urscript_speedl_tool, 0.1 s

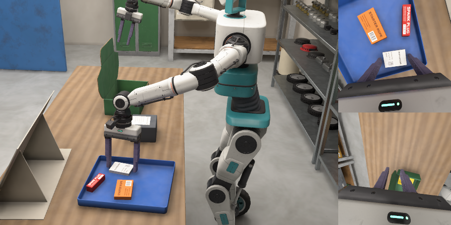R -234 604 2042, -25 97 -7, 96 24 -12, 40. L -163 846 1224, -4 99 -14, -96 0 28, 96. Base. Camera 868, 1 45 89, 100 -2 0

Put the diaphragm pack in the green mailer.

speedl(in_tool([0.000, 0.000, 0.000, 0.00, 0.00, 0.00]), a=5) # right
rq_move(175) # right
speedl(in_tool([0.000, 0.000, 0.000, 0.00, 0.00, 0.00]), a=5) # left
rq_move(65) # left
set_base([0.000, 0.000, 0.00])
